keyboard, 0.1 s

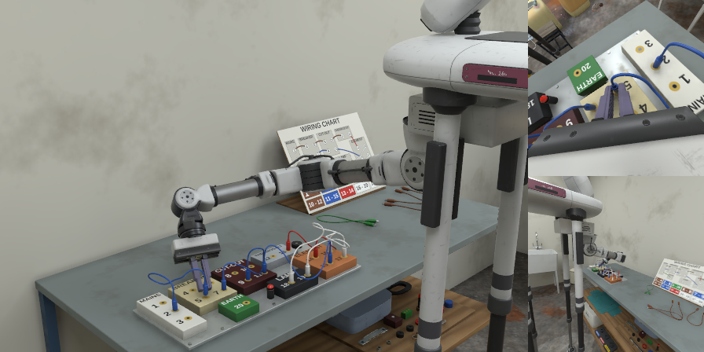R -157 708 1398, 24 71 -66, -94 1 -34, 10. Base. Camera 772, -1 30 95, 100 2 0

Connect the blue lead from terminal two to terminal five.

> f6 x10
